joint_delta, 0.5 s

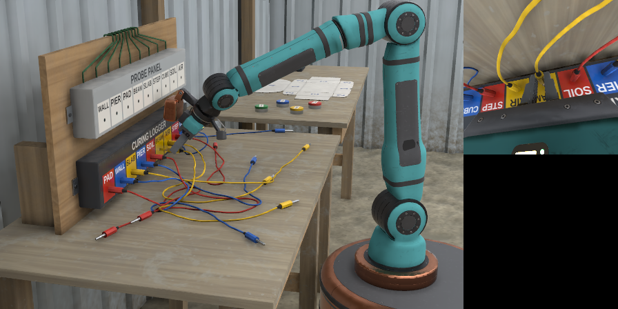R joints -9 -1 114 -29 34 45, 747 52 78, 60 -17 -78, 27 96 -1, 15. Camera 594 1914 637, -1 -95 -30, -100 1 -1

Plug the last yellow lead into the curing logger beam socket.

R501505505446465551492
